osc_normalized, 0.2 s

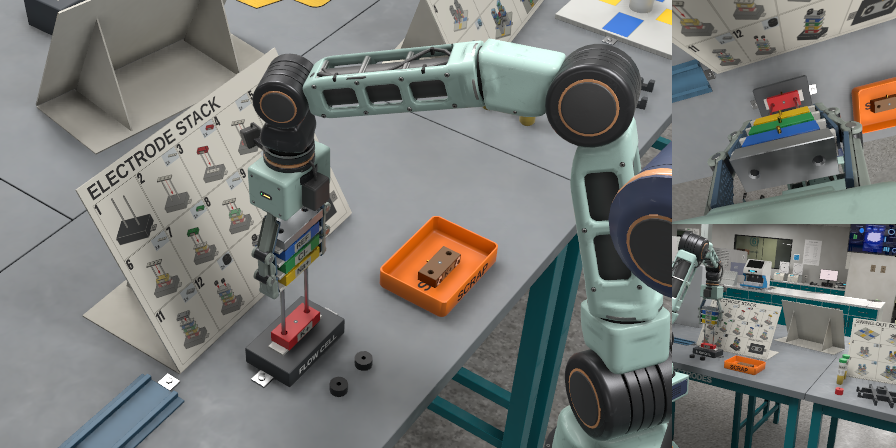R 482 54 167, 0 -1 -100, 0 -100 1, 91. Base. Camera -180 880 1182, 43 -61 -67, -81 -59 1

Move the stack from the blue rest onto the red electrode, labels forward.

[0.002, 0.000, -0.030, 0.000, 0.000, 0.000, -0.16, 0.000, 0.000, 0.000]
